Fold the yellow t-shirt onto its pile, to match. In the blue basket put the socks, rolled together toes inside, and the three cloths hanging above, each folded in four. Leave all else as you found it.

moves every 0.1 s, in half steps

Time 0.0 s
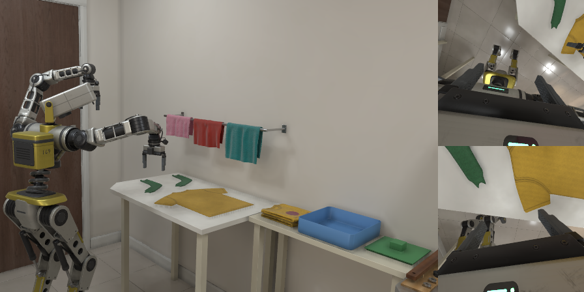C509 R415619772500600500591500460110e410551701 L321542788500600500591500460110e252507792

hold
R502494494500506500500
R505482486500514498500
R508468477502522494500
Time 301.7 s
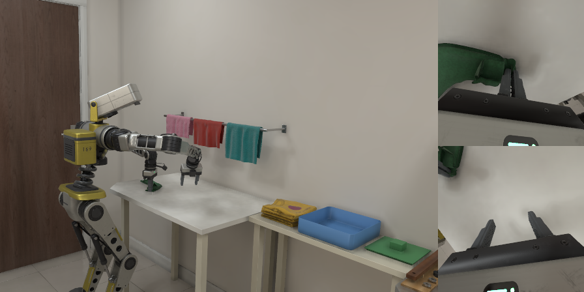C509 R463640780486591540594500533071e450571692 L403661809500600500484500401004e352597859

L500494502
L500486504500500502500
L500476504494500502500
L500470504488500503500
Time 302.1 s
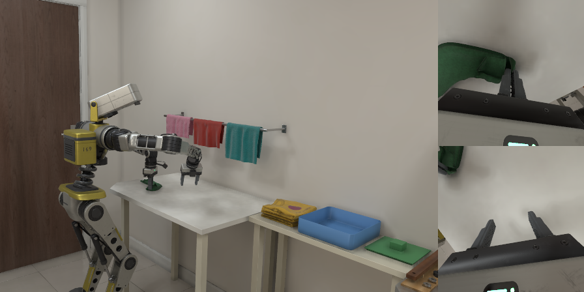C509 R463640780486591540594500533071e450571692 L403657810499600497484497401004e351596860

L499468508478500504500
L503472514469500506500
L503480518464500505500
L503486518464500505500
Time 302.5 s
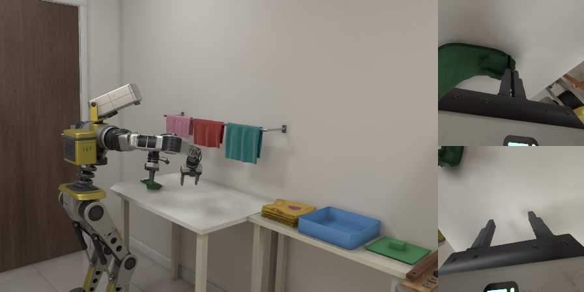C509 R463640780486591540594500533071e450571692 L403652813496597475484474405004e345597864

L503490520463500507500
L505492520461500507500
L505496520461498507500
L503502520464500505500
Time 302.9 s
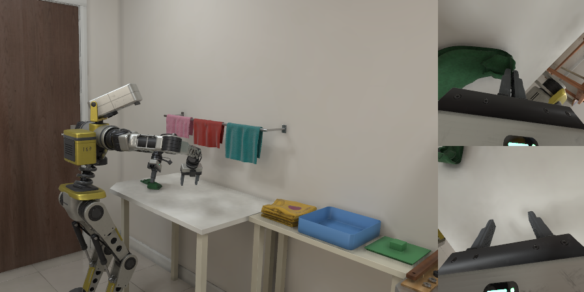C509 R463640780486591540594500533071e450571692 L404650817491585449487448416004e340601865

L503506518467500506500
L503508516469500506500
L503508512476500504500
L501508508482500503500
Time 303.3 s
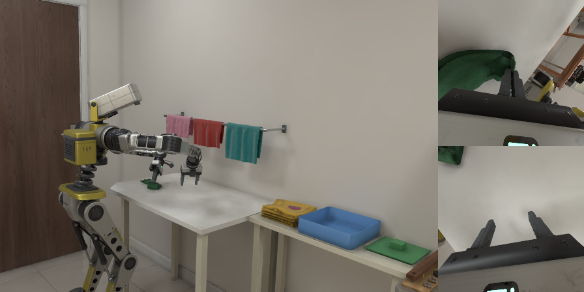C509 R463640780486591540594500533071e450571692 L405652820489574434488433427004e340605864

L500504504490500501500
L500502502
hold
hold
L502502504498500500500
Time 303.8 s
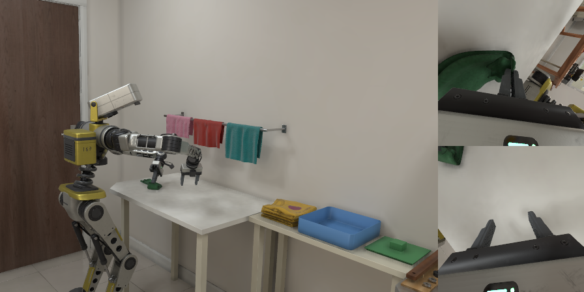C509 R463640780486591540594500533071e450571692 L405652821488571430489429430004e340606863

L503504510
L503506512496500502500
L503508510496500502512
L502500504
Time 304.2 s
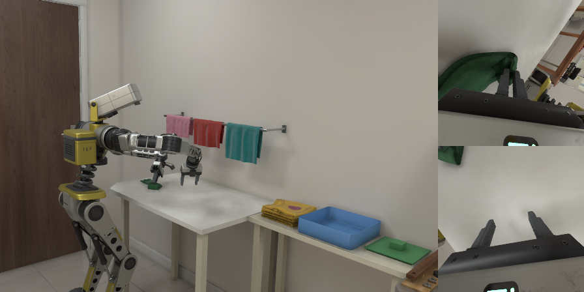C509 R463640780486591540594500533071e450571692 L406654823488569428489427432016e341607862

L500490500500500500517
L500482500
L500480504
L501476512
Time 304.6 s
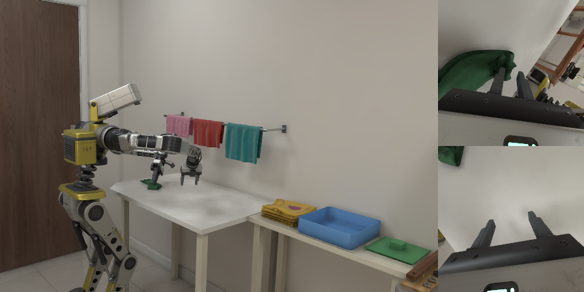C509 R463640780486591540594500533071e450571692 L405650823488569428489427432026e340606863

L503472520
L504468526
L504466526e503474510
L505476516
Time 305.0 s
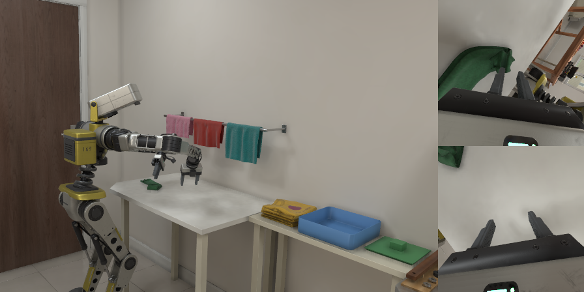C509 R463640780486591540594500533071e450571692 L406643829488569428489427432026e341602865

L502492506
L500500500
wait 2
L500500496506494502503
L498500494512488503507
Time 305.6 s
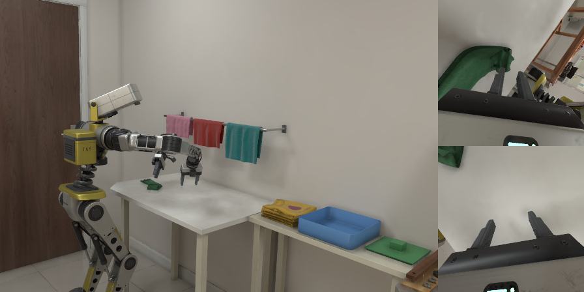C509 R463640780486591540594500533071e450571692 L407643829488570429491428431029e341601865

L499500492520480505500
L499500492523476508504
L499500490525474508500
L499502490525474508505
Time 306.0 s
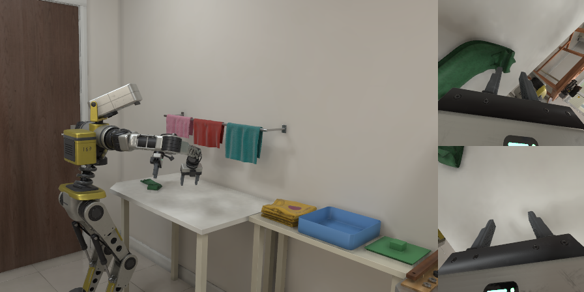C509 R463640780486591540594500533071e450571692 L406643827496580440506441420037e337598868

L499502490525474508500
L497502490525474508504
L497500490525474508500
L497500490525474508505
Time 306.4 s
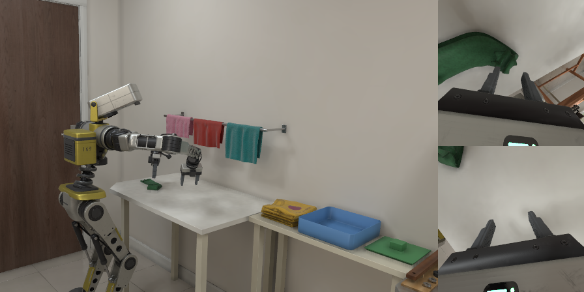C509 R463640780486591540594500533071e450571692 L406643825500590456526458413046e336595870

L499502490525474508500
L499502490527474510504
L499500492527474510500
L497500490525476508505
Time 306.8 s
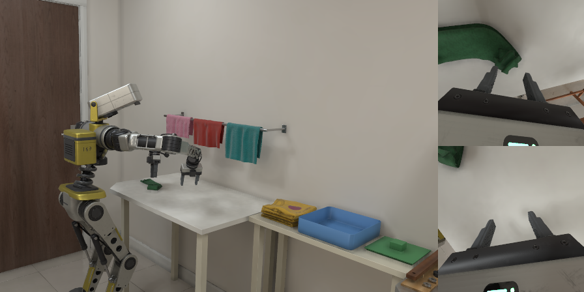C509 R463640780486591540594500533071e450571692 L405643823501596473542475413055e341591869

L497502490525476508500
L497502490526474506503e531478486
L499502490524472500500
L501502488523470494504
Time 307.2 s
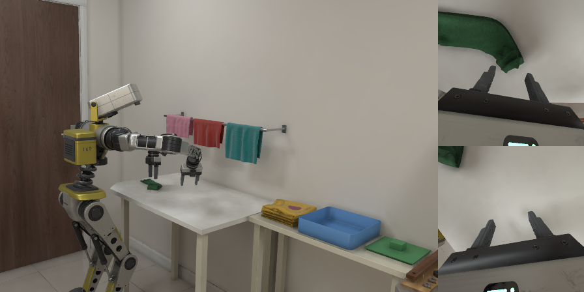C509 R463640780486591540594500533071e450571692 L405644820501600494561495421063e346587866

L501502484521470490500
L501504484521472490503
L501506484521472490500
L501508484521470490503
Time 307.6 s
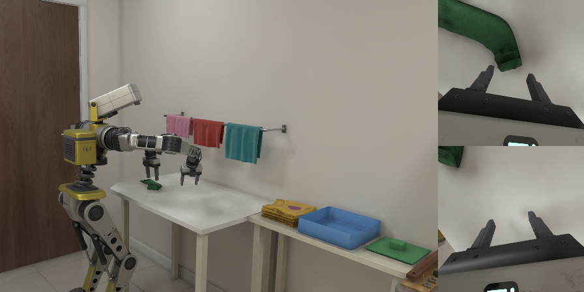C509 R463640780486591540594500533071e450571692 L405645817508599510577501436070e351586863

L499508482521470490500
L499510484521470490504
L501512486521472490500
L501514486521472490503
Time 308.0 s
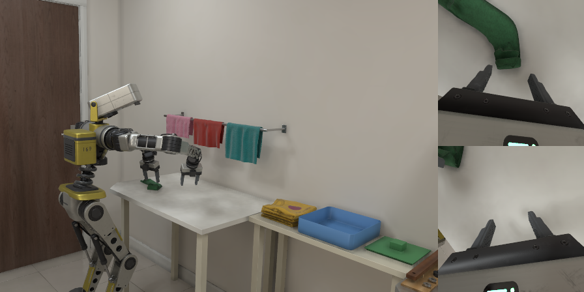C509 R463640780486591540594500533071e450571692 L405647814511595528589503454077e358587857

L499514488521470490500
L499516492523470490503
L498518496523472490500e529508460
L500520500521474490500
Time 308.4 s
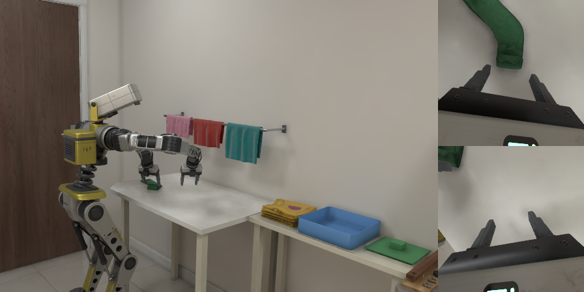C509 R463640780486591540594500533071e450571692 L405650812510588545597502475083e364590849

L501528510521482492500
L503536518518490495500
L502536524516496497500
L502530522512500497500
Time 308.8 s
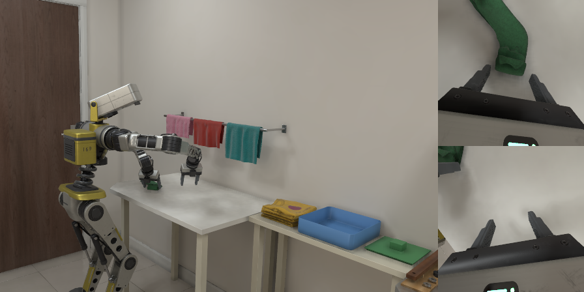C509 R463640780486591540594500533071e450571692 L405657815509581558599500484083e366593844

L501518514
L502506504
hold
L500500500500500500489
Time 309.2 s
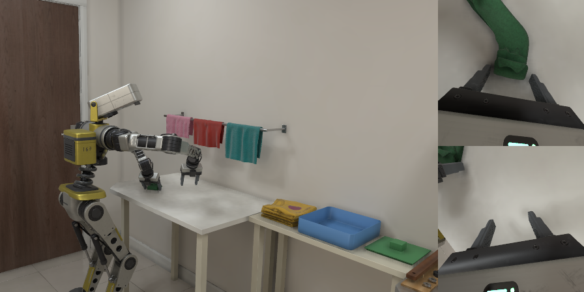C509 R463640780486591540594500533071e450571692 L406659817510579560599500484083e366594844

hold
hold
hold
L500500500500500500490
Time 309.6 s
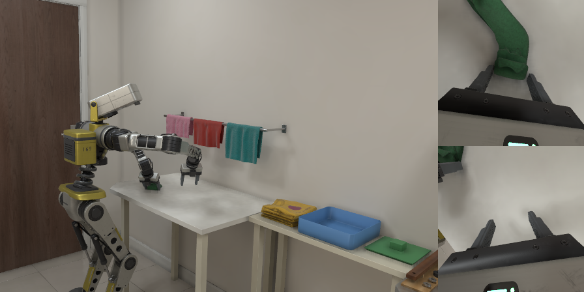C509 R463640780486591540594500533071e450571692 L406660817510579560599500484072e366594844

hold
L500500500500500500490
L500500500500500500490
hold
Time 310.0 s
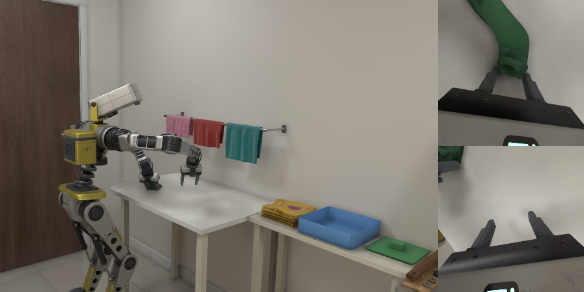C509 R463640780486591540594500533071e450571692 L406660817510579560599500484052e366594844

hold
L500500500500500500493
hold
hold
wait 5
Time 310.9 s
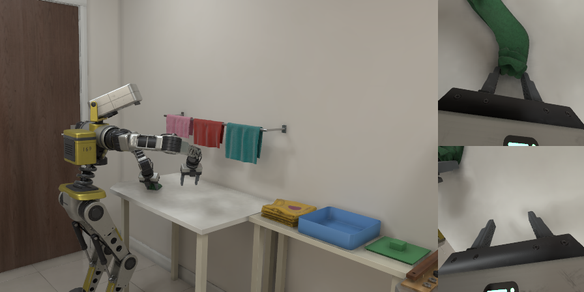C509 R463640780486591540594500533071e450571692 L406660817510579560599500484045e366594844

L500494502486498503500
L500488502474496504500
R500500500 L500486506467494506500
L499486508467494506500
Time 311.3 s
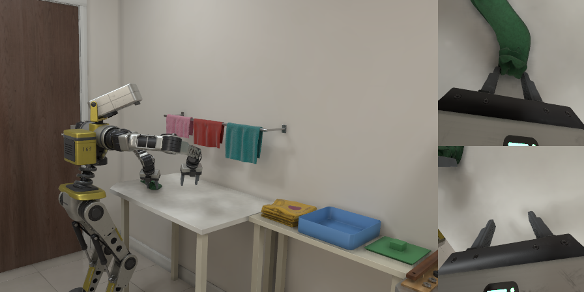C509 R463640780486591540594500533071e450571692 L406658817507586550599500486045e362594849

L499486510466494503500e467488544
L501486510466494503500e467490540
L501486512468494504500
L499488514468492504500
